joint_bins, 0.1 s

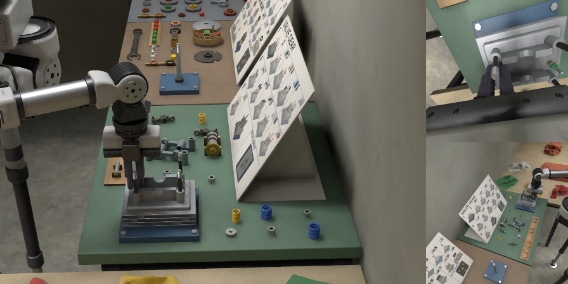R joints 113 100 -79 133 -75 91 -69, 481 -240 86, 0 0 -100, 100 1 0, 9. Torso joints 584. Base. Camera 626 -1435 890, 1 86 -51, 100 -2 -1

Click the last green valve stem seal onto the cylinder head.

128 128 128 128 128 128 128 57 128 128 128 128
